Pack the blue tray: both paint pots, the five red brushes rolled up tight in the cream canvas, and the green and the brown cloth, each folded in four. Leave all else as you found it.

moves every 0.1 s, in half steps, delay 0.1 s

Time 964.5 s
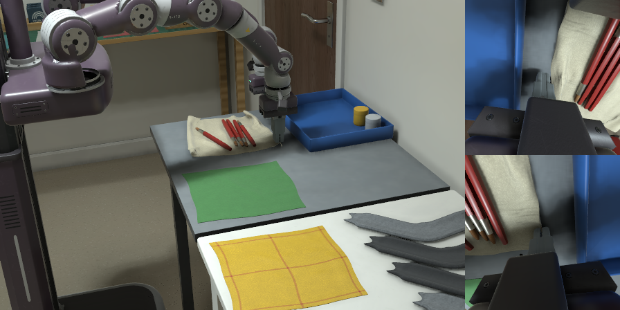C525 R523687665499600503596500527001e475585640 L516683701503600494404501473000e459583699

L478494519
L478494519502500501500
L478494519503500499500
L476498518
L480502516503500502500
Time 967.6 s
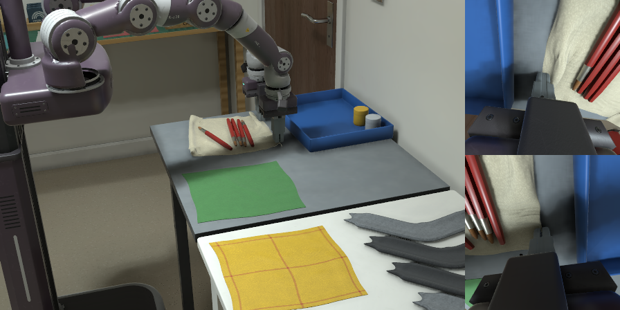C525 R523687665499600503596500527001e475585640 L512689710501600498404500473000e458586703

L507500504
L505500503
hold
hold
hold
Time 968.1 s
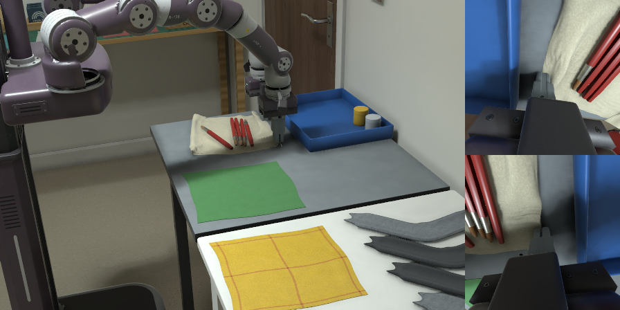C525 R523687665499600503596500527001e475585640 L513689711501600498404500473000e459588703

L498494499
L498488499
L498476499
L496466499502500501500
L490462501
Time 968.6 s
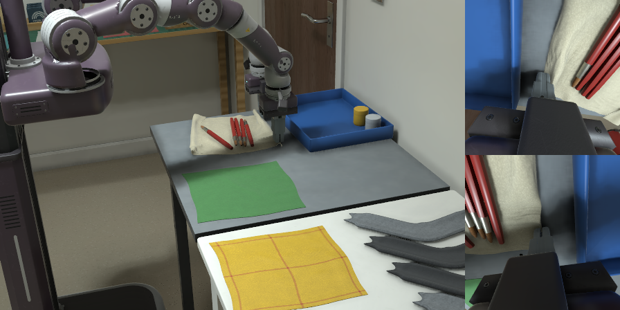C525 R523687665499600503596500527001e475585640 L513684711501600499404501473000e458584703

L481466500
L471476500
L460488500
L452494500
L450496501
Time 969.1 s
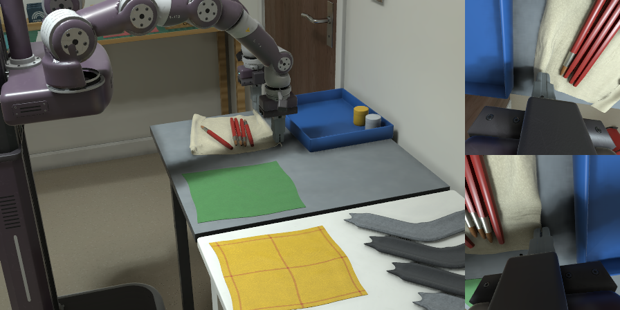C525 R523687665499600503596500527001e475585640 L506680711501600499404501474000e456573704

L448498502
L448498499
L450496501
L450496501
L450498501
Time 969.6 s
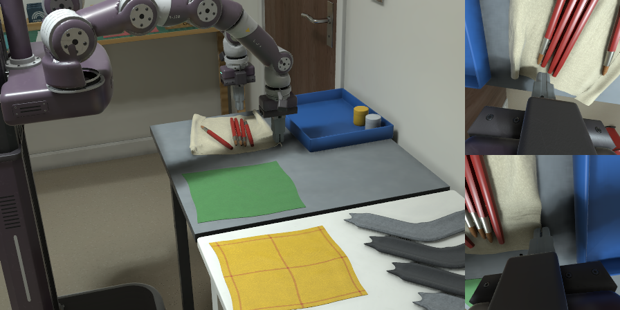C525 R523687665499600503596500527001e475585640 L493679711501600499404501474000e452564704

L450498501
L452498500
L455502499
L463514498
L475526498
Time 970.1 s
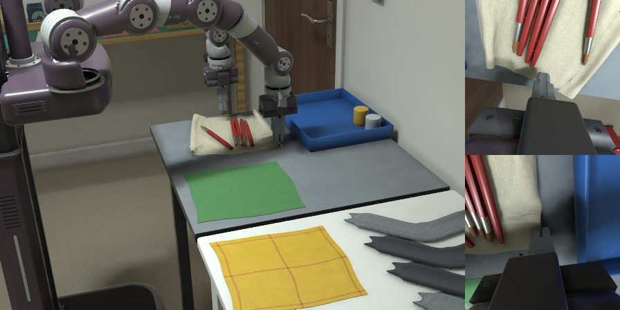C525 R523687665499600503596500527001e475585640 L481680711501600499404501474000e449560705

L484532499
L491534499
L494526498
L497516498
hold
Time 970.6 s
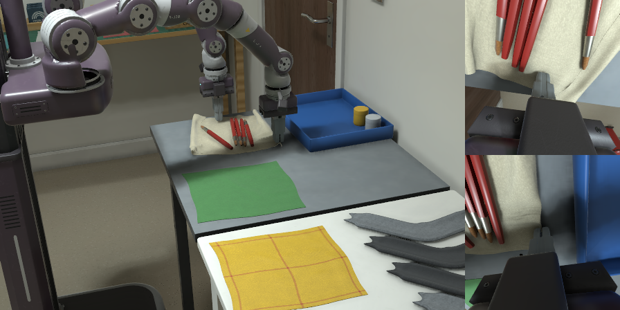C525 R523687665499600503596500527001e475585640 L479688710500600499404500474000e451566705

L498500499
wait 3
L498500499
hold
L498502499
L497502498
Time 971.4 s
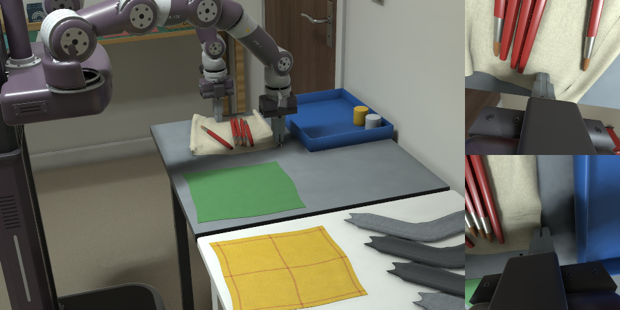C525 R523687665499600503596500527001e475585640 L479689710501600499404500474000e451567705

L492502495
L488502490
L486500488
L486500488
L486500488
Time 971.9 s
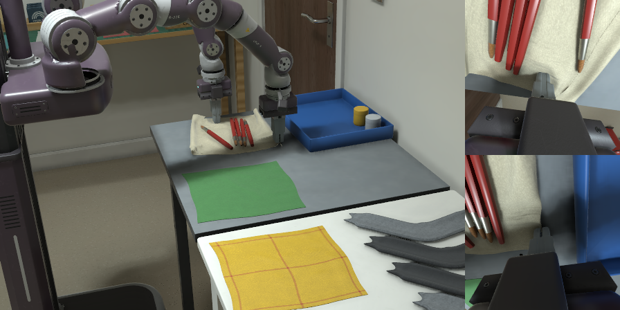C525 R523687665499600503596500527001e475585640 L477689708501600499404500473000e451566704

L486502488
L486500488
L486500488
L488500490
L488500490
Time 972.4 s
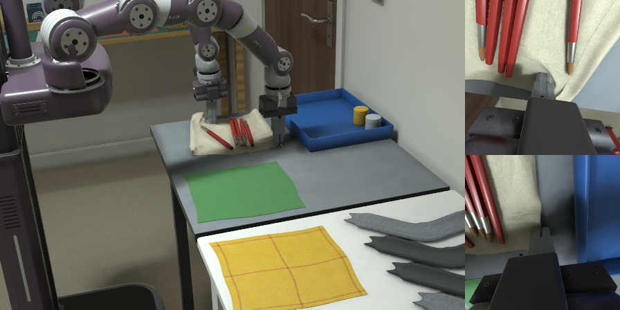C525 R523687665499600503596500527001e475585640 L474688706501600499404500474000e451565703

L486500488
L486500488
L486500488
L488500492
hold
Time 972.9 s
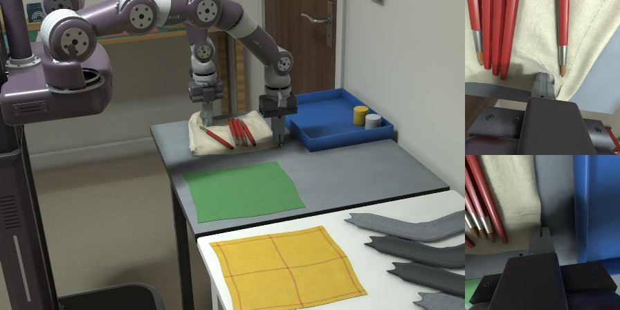C525 R523687665499600503596500527001e475585640 L471688703501600499404500474000e450564701

hold
hold
hold
R498498499502500501500 L498496499
L498492499500498500510
R498500499504500501500 L501482498500498500506
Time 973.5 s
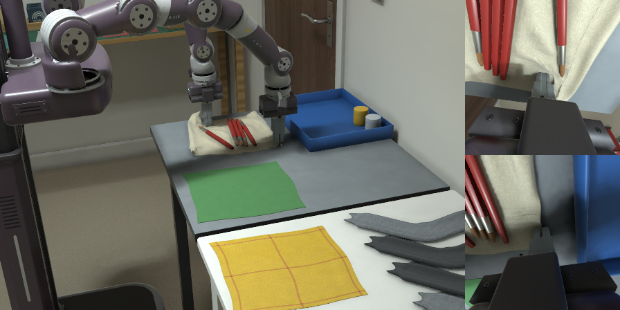C525 R523687665499600503596500527001e476585639 L471688703500600499404500473000e450564701

R498500499504500501500 L501472498500500500507
R498498499506500502500 L499468497
R497498498506500502500 L501466496497498501506
R498498499507500500500 L503472488497494501500
R498498499506500502500 L505478477498492499506
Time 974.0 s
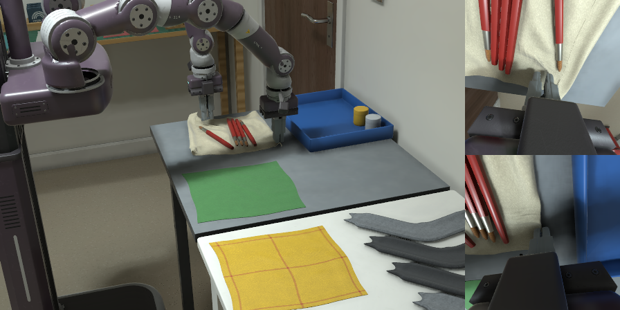C525 R523687665498600508596500527001e476584638 L472681703501600498404500472009e448557700

R497500501506500502500 L505484470500490500500
R497498501506500502500 L507486467500486500507
R497498498506500502500 L509488465497486501500
R498498499506500502500 L508490462497486501504
R498498499506500502500 L508494462498486499500
